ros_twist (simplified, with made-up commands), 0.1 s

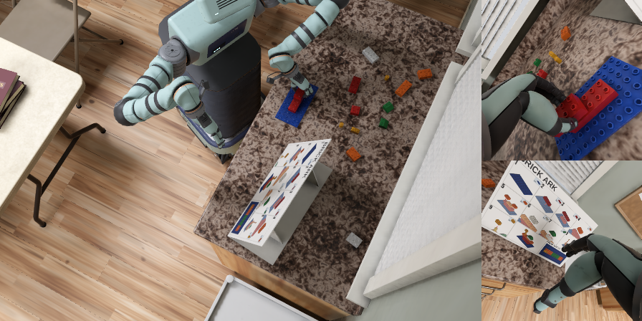R 476 -315 292, 0 0 -100, 100 0 0, 81, tips 13 -10 103, 18 89 104, 3 90 105. L 466 90 50, 0 2 -100, -92 -39 -1, 26, tips 12 -19 104, 17 -58 105, 4 -58 105. Base. Camera 1076 -580 1870, -28 17 -95, 62 78 -5

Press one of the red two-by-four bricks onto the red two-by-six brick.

right_twist: {linear: {x: 0.000, y: 0.000, z: 0.000}, angular: {x: 0.00, y: 0.00, z: 0.00}}
right_gripper: {position: 0.081}
right_thumb: {thumb_x: 0.000, thumb_y: 0.000, thumb_z: 0.000}
right_index: {index_x: 0.000, index_y: 0.000, index_z: 0.000}
right_middle: {middle_x: 0.000, middle_y: 0.000, middle_z: 0.000}
left_twist: {linear: {x: -0.009, y: 0.002, z: -0.012}, angular: {x: -0.05, y: 0.01, z: 0.00}}
left_gripper: {position: 0.011}
left_thumb: {thumb_x: 0.003, thumb_y: -0.010, thumb_z: 0.010}
left_index: {index_x: 0.000, index_y: 0.000, index_z: 0.000}
left_middle: {middle_x: 0.000, middle_y: 0.000, middle_z: 0.000}
cmd_vel: {linear: {x: 0.000, y: 0.000}, angular: {z: 0.00}}
